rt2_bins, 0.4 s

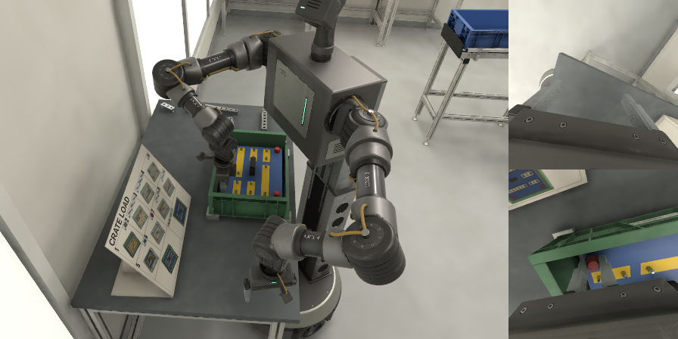R 335 -67 90, 0 1 -100, -49 -87 0, 22. L 390 390 112, 0 0 -100, 96 -30 0, 110. Base. Camera 702 826 1096, -35 -64 -68, -90 44 5

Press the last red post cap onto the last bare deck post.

0 128 128 120 128 128 128 254 128 128 128 128 128 128 0 128 128 128
